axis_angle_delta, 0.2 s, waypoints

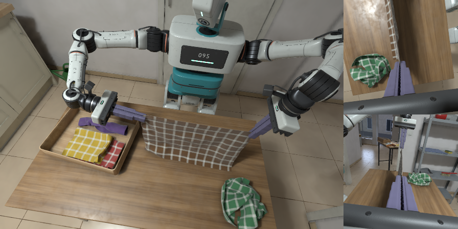R 462 -207 258, 3 98 -18, 100 -4 -2, 2. L 472 202 271, -2 -17 -98, -100 3 2, 2. Base. Camera 829 -77 800, -59 -3 -80, -14 99 6

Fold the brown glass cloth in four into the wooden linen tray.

right position: -1.7 0.1 -0.8; rotation: -0.60 0.74 0.30 1.7; gripper: 0.0
left position: -1.8 0.1 -0.8; rotation: -0.01 1.00 0.00 1.8; gripper: 0.0
base: 0.0 0.0 0.0
